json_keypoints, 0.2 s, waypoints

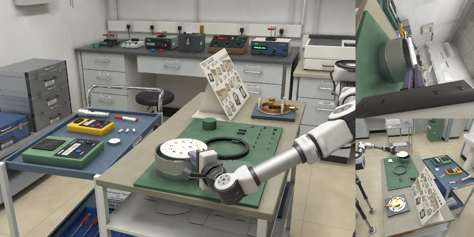R 694 378 110, 70 -72 -1, 0 -1 100, 3. Base. Camera 341 1399 632, 34 -87 -35, -93 -36 -2
{"arm": {"points": [609.9, 463.6, 110.6, 693.6, 377.8, 98.2, 693.7, 377.6, 120.9]}, "base": [0.0, 0.0, 0.000]}

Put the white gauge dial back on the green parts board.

{"arm": {"points": [612.0, 454.9, 152.5, 694.6, 368.0, 141.7, 694.6, 367.8, 161.7]}}
